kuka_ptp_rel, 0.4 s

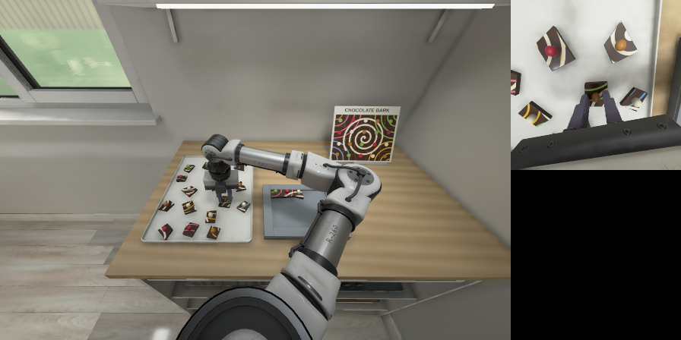R joints 53 94 -86 118 -85 91 -111, 667 43 31, 0 0 -100, -8 -100 0, 25. Torso joints 596. Base. Head -8 42. Camera 253 -12 534, 74 -10 -67, -14 -99 0

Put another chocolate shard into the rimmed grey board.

PTP_REL {A1 0.06, A2 -0.17, A3 -0.29, A4 0.05, A5 -0.24, A6 -0.16, A7 -0.04}
GRIP(9.0)
